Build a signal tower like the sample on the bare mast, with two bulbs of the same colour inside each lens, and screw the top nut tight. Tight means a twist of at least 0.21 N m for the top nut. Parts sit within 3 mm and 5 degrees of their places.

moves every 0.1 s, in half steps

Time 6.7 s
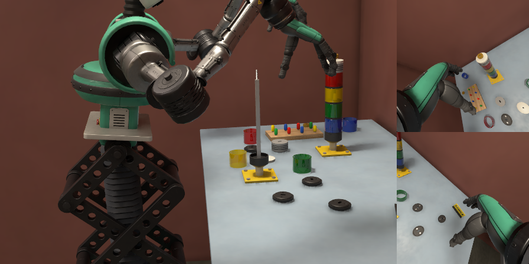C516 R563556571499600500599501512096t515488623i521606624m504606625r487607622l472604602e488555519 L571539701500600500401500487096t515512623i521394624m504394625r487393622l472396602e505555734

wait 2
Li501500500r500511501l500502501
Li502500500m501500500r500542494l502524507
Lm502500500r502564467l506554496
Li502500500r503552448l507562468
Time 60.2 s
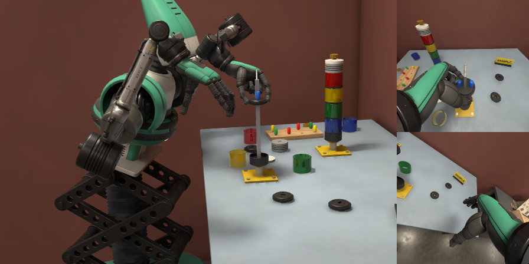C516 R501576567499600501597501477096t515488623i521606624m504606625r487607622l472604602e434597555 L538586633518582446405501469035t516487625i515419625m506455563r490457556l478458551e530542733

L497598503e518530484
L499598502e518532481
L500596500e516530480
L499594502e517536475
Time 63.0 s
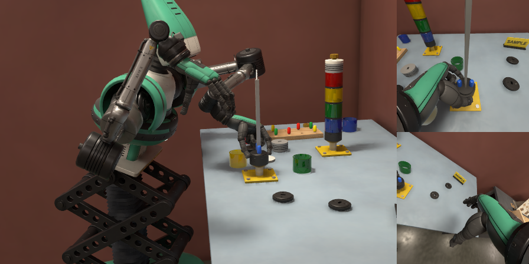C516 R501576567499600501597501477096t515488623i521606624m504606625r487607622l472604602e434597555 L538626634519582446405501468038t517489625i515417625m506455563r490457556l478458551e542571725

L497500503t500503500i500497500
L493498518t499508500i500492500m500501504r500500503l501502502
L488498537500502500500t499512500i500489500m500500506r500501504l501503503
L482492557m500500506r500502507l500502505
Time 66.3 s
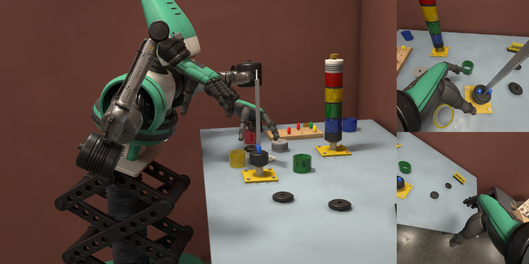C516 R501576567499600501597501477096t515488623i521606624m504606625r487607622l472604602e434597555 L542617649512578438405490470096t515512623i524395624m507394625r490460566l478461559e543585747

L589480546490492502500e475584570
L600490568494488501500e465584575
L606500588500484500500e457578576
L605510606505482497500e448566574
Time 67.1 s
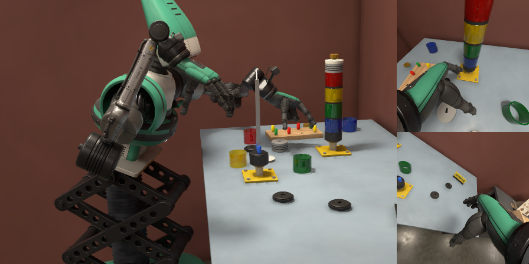C516 R501576567499600501597501477096t515488623i521606624m504606625r487607622l472604602e434598555 L580620688525582448413495451096t515512623i524395624m507394625r490460566l478461559e525611776

L539516588515488497500e462512534
L524512566513490497500e474506523
L514506540508494499500e486504514
L507502516
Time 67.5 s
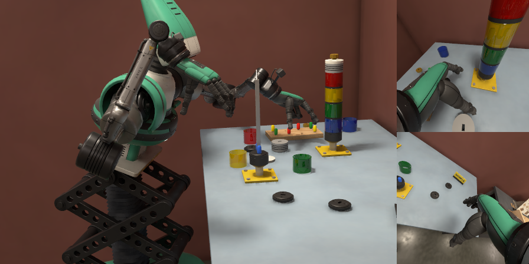C516 R501576567499600501597501477096t515488623i521606624m504606625r487607622l472604602e434598555 L585622700528585456416500446096t515512623i524395624m507394625r490460566l478461559e519613782

hold
hold
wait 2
L513500513501498498500t500492502i500503501m500503500
L530500530501496498500t500490502i500505501m500505500
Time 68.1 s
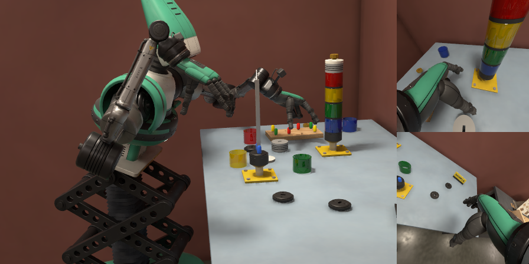C516 R501576567499600501597501477096t515488623i521606624m504606625r487607622l472604602e434597555 L586623701529585457416500445096t515511623i524395625m507394625r490460566l478461559e519613782

L554498554502492501500
L570498572502490501500i500505500m500505500
L580498583502488501500i500504500m500505500
L581500584502488501500m500505500
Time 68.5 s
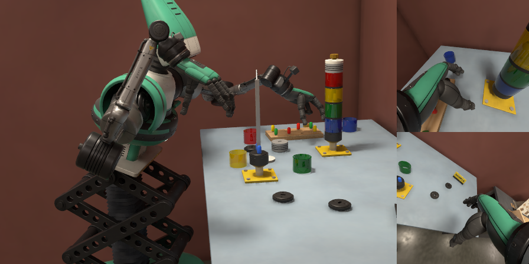C516 R501576567499600501597501477096t515488623i521606624m504606625r487607622l472604602e434597555 L599622714530586459420500440086t515502625i523402626m507401625r490460566l478461559e517610785

L584498584502486501500t500498500m500501500e505484504
L584498584503486503500t500492501i500503501m500502500r500500498l501500499
L583498585504486501500t499500500i500501500r500500501l501500500
L581498584503488500500t500497500i500503500m500504500r500500499l500500499
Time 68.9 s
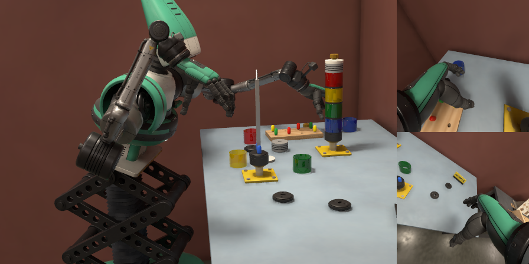C516 R501576567499600501597501477096t515488623i521606624m504606625r487607622l472604602e434598555 L616622731532587464425499433078t515498625i523405626m507404625r490460565l479461559e519608785

L583498585503488500500t500505499i500499499m499500500r500500501l500500501
L581500581502488501500m500499500
L571510568503488500500
L554518551501490498500
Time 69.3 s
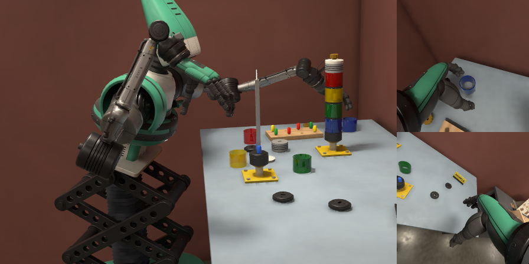C516 R501576567499600501597501477096t515488623i521606624m504606625r487607622l472604602e434597555 L632623747533588467431499428083t515502625i523404625m506404625r490460566l479461559e524607780

L530524530
L513522513
L503516503
hold
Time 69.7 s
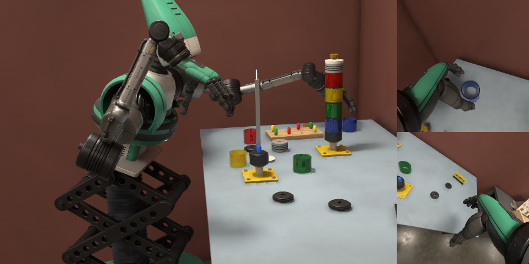C516 R501576567499600501597501477096t515488623i521606624m504606625r487607622l472604602e434597555 L636628751535588468432500426084t515503624i523404625m506404625r490460566l479461560e525608778

hold
hold
hold
L506510489t500495500i500506500m500505500
L511520483502500501500e510500485
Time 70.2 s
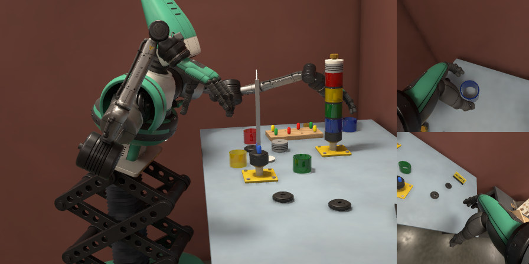C516 R501576567499600501597501477096t515488623i521606624m504606625r487607622l472604602e434597555 L637629750535588468433500426079t515500625i523407625m506406625r490460566l479461560e525608778

L511528483i500506500m500505500e507502488
L505526494t500496500i500506500m500505500
L500528497t500496500i500506500m500505500
L498522499t500496500i500506500m500505500
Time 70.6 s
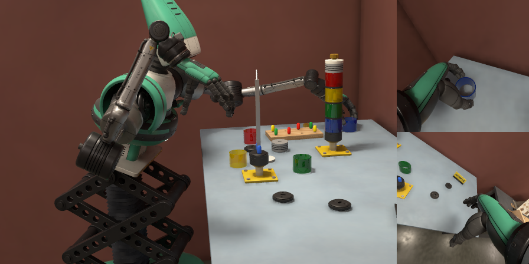C516 R501576567499600501597501477096t515488623i521606624m504606625r487607622l472604602e434598555 L638634749534589469433500426067t515495625i523415625m506412625r490460566l479461560e526609776

Lt500496500i500505500m500505500
Lt500496500i500505500m500505500
L500500500t500496500i500505500m500505500
Lt500496500i500505500m500505500
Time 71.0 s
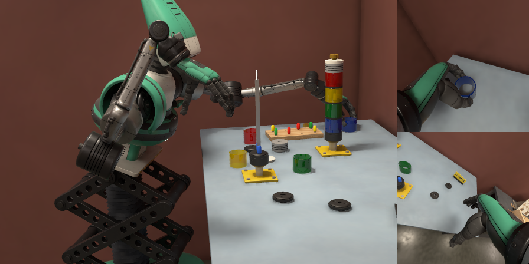C516 R501576567499600501597501477096t515488623i521606624m504606625r487607622l472604602e434597555 L638636749535588469433500426057t515491625i523420625m506418625r490460566l479461560e525610776

Lt500496500i500505500m500505500
Lt500501500i500499500m500505500
Li500499500m500505500
Lt500498500i500501500m500501500
Lt500490500i500505500m500502499r500500499l500500499
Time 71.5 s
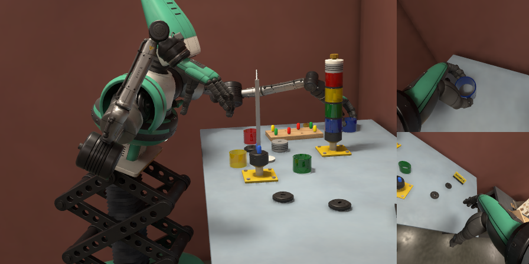C516 R501576567499600501597501477096t515488623i521606624m504606625r487607622l472604602e434597555 L638636749534589469433500426055t515492625i523421625m506422626r490460566l479461560e526610776

Lt500484499i500507500m500504499r500500497l501500497
Lt500484498i500507499m500506498
L499492502t500484498i499509499m500508498r500500497l501499497
L499482502m500509498r500500497l501499497
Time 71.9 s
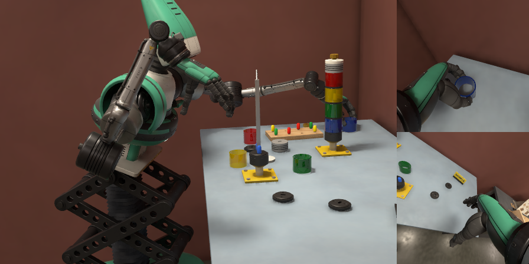C516 R501576567499600501597501477096t515488623i521606624m504606625r487607622l472604602e434597555 L638635749534589469433500426052t515489624i524422625m506422625r490460562l479461556e525610776

L496456499t501485499
L489422491500504500500r500500497l500500498
L469404480500514500500r500499497l500500498
L444414468500526500500
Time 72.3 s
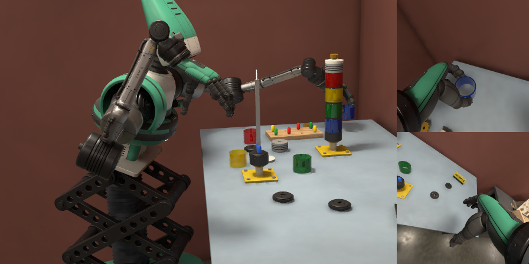C516 R501576567499600501597501477096t515488623i521606624m504606625r487607622l472604602e434597555 L634620746533589467428500430052t515490624i524423626m506423625r490460559l479460553e526606777

L424432457500534500500t502483499m500507499r500499498l500499498
L417440451499536502500e465480546
L415442449499538502500t501483498r500499498
L415444449499538502500
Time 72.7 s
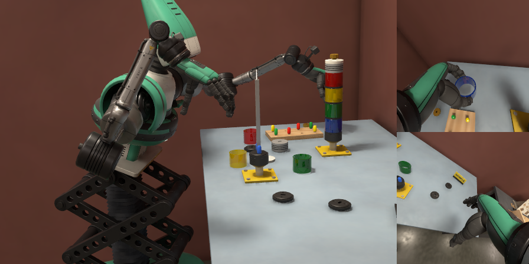C516 R501576567499600501597501477096t515488623i521606624m504606625r487607622l472604602e434597555 L617608736524588460413501450051t516489625i524423626m507423626r490459557l478459552e520603786

L413444448499540502500l500499499
L413442448499540502500t501484498r499499499
L415442446499540502500
L418442446499540502500
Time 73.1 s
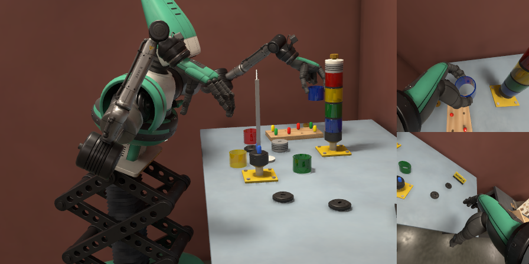C516 R501576567499600501597501477096t515488623i521606624m504606625r487607622l472604602e434597555 L599597725512588455403500475051t515489624i524423626m507423626r490458556l478458551e515599791

L421442441499540502500
L425442434499540502500
L431442426499540502500
L439442420500540500500e543490463
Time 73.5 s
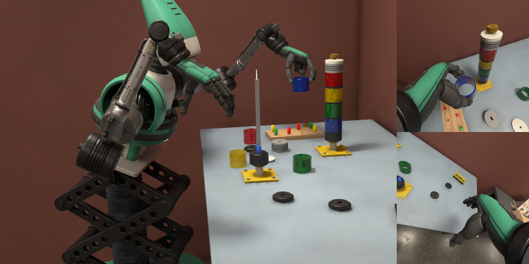C516 R501576567499600501597501477096t515488623i521606624m504606625r487607622l472604602e434597555 L584585712499588453400500502051t515489624i524423626m507423626r490458556l478458551e518597789

L448444414500540500500
L455444409499540502500
L461446405499540502500
L466446403499538502500
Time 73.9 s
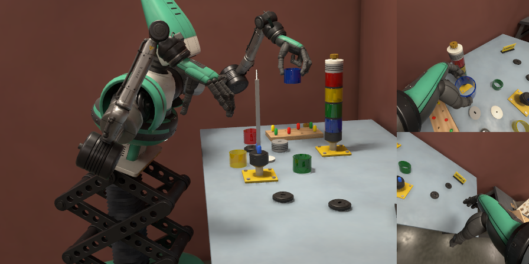C516 R501576567499600501597501477096t515488623i521606624m504606625r487607622l472604602e434597555 L574574693486589456404500529051t515489624i524423626m507423626r490458556l478458551e530595777

L467446401500538500500
L467446401498538499500
L467448401497538500500
L466448403499536502500
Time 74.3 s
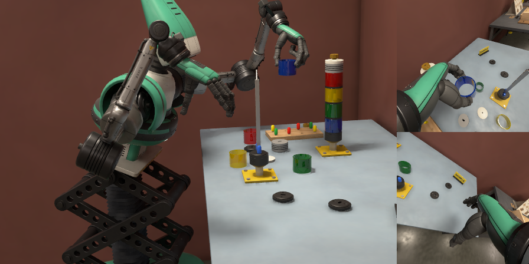C516 R501576567499600501597501477096t515488623i521606624m504606625r487607622l472604602e434597555 L567564673474588461416499554051t515489624i524423626m507423626r490458556l478458551e539588759

L466446403500536500500
L467446401498536499500
L461450402497534500500
L454458404497530500500
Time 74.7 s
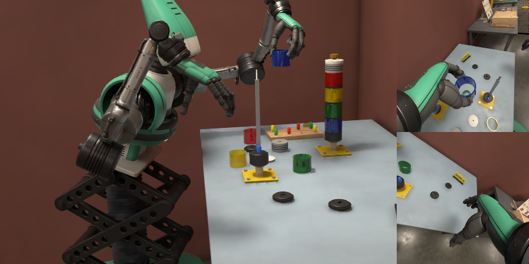C516 R501576567499600501597501477096t515488623i521606624m504606625r487607622l472604602e434597555 L559553654465588469432499573051t515489624i524423626m507423626r490458556l478458551e543579740

L447466416498522499500
L446478430498514499500e495472452
L452488451e496480473
L467494471497502500500e498488490
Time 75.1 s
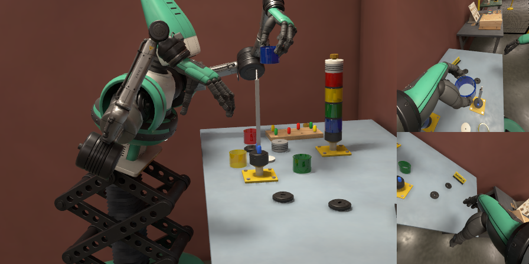C516 R501576567499600501597501477096t515488623i521606624m504606625r487607622l472604602e434597555 L549549641463589472439500579051t515489624i524423626m507423626r490458556l478458551e543572729

L481498485e499494502
Le500496500
L498500499500500500500
hold
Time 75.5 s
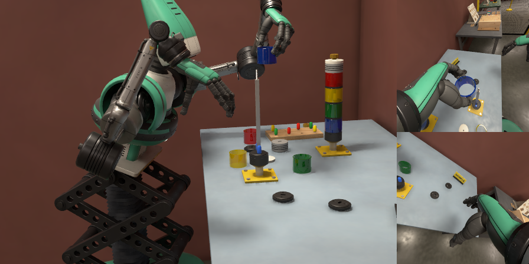C516 R501576567499600501597501477096t515488623i521606624m504606625r487607622l472604602e434597555 L548549639463588471439500579051t515489624i524423626m507423626r490458556l478458551e542571728

hold
hold
L488500493e499492504
L474504481501500498500e497482510
L458520469503500497500
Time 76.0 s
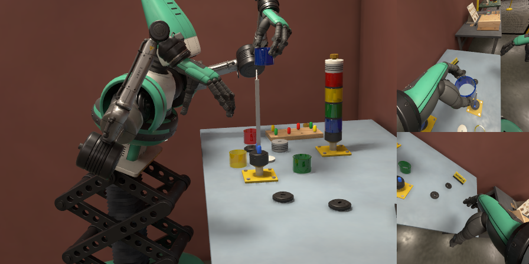C516 R501576567499600501597501477096t515488623i521606624m504606625r487607622l472604602e434597555 L544550637464589472439500579051t515489624i524423626m507423626r490458556l478458551e542570729

L452540464503500497500
L467570474
L488594490e510570513
L499606502
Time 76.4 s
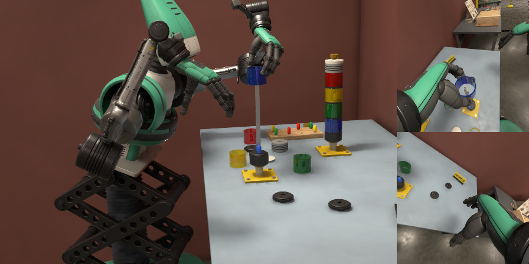C516 R501576567499600501597501477096t515488623i521606624m504606625r487607622l472604602e434597555 L539566633465589473439500579051t515489624i524423626m507423626r490458556l478458551e543577730

L500606503
L499606502
L500606500
L500606500
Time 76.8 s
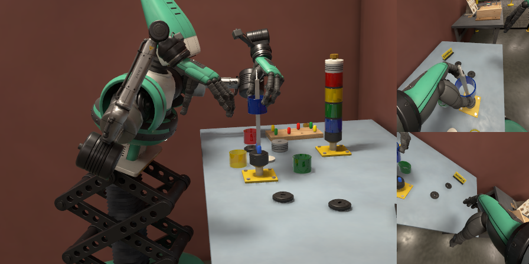C516 R501576567499600501597501477096t515488623i521606624m504606625r487607622l472604602e434597555 L539587633465589472439500579051t515489624i524423626m507423626r490458556l478458551e543592736

L500602500
L499586502
L499568502
L498548499e495520516
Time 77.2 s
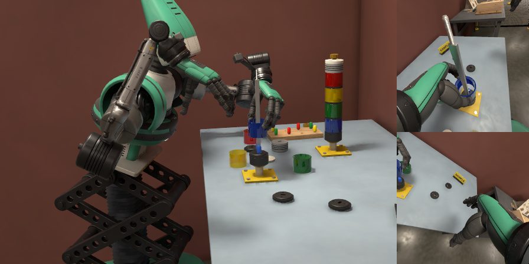C516 R501576567499600501597501477096t515488623i521606624m504606625r487607622l472604602e434597555 L539604633464589472439500579051t515489624i524423626m507423626r490458556l478458551e541603740

L498532499
L500514500
hold
hold
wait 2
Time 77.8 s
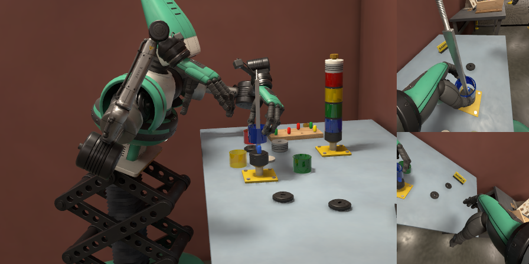C516 R501576567499600501597501477096t515488623i521606624m504606625r487607622l472604602e434597555 L539607633464589472439500579051t515489624i524423626m507423626r490458556l478458551e541604742

L502512501500500497500
L503528500
L502542501
L500544500
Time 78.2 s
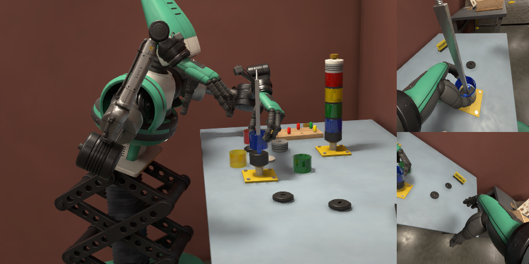C516 R501576567499600501597501477096t515488623i521606624m504606625r487607622l472604602e434597555 L540613633466590472439501579051t515489624i524423626m507423626r490458556l478458551e540607743

L499536502
L500522500
L500510500
hold
hold
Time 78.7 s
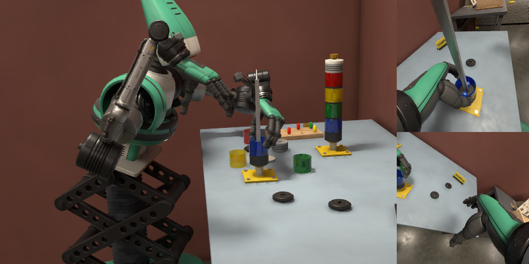C516 R501576567499600501597501477096t515488623i521606624m504606625r487607622l472604602e434597555 L540617633466590472439501579051t516489624i524423626m507423626r490458556l478458551e539609744

Lt501488499i499506499m499506498
L500502500500498500500t500496500i500502500m500502500
Lt500501500i500499500m500499500
L499502502500500500500i500498500m500498500
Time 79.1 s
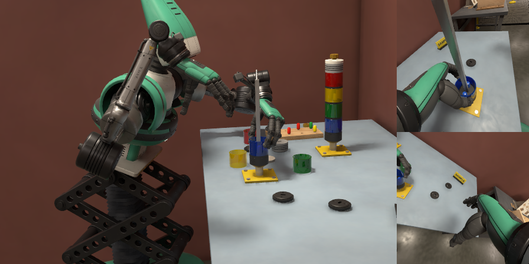C516 R501576567499600501597501477096t515488623i521606624m504606625r487607622l472604602e434597555 L540617633466590472438501579054t516491624i524422626m506422626r490458556l478458551e539609744

Lt500501500i500498500m500498500
L502500501500500500500t500502500i500498500m500497500
L514498511t500506500i500493500m500493500r500501501l500501501
L530496524t499510500i500488500m500487500r501503503
